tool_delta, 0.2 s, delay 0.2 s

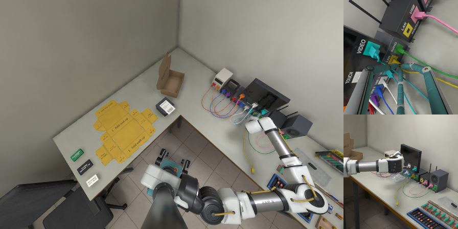R 662 892 332, 55 69 48, -52 73 -45, 6, tips 0 -14 199, 8 4 201, -5 3 201. Base. Camera 933, -1 93 37, 100 1 0

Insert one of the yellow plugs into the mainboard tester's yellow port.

R502498500496497497494t500507497i487493494m512494494 B500500500
